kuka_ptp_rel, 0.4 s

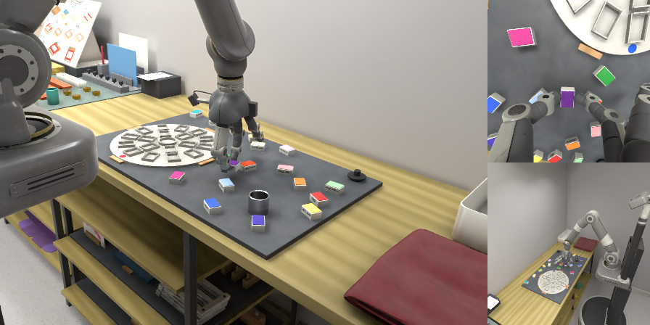R joints 7 31 2 120 -7 30 -31, 533 -42 60, 6 2 -100, 96 28 6, 21, tips 0 -26 176, 30 124 158, 0 19 177, -30 124 158. Torso joints 780. Base. Camera -212 -668 492, 72 56 -41, 63 -77 4

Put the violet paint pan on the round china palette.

PTP_REL {A1 -8.75, A2 -4.27, A3 -4.27, A4 1.95, A5 1.49, A6 2.18, A7 15.16}
GRIP(6.4)
